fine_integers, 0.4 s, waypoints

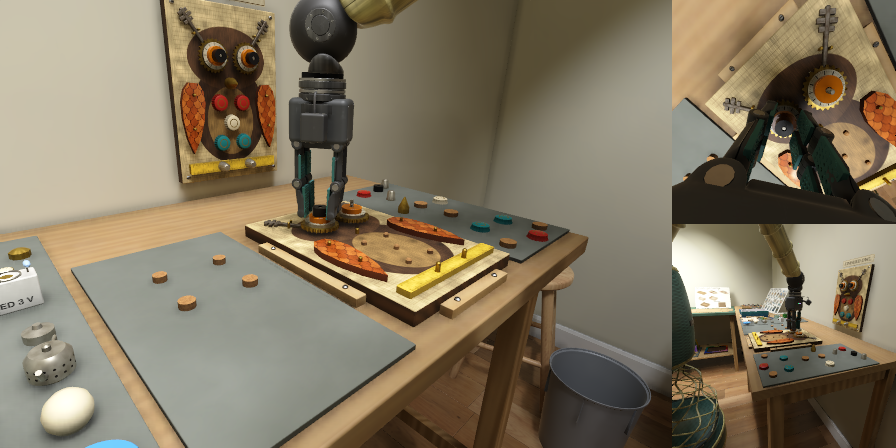R 708 -153 843, 0 0 -100, -82 -57 0, 29. Camera 288 202 1008, 69 -64 -34, -67 -74 3
70755,-15254,84328,27864,-14499,-36,2940

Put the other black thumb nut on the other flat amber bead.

70779,-15282,84792,27792,-14622,-29,2960
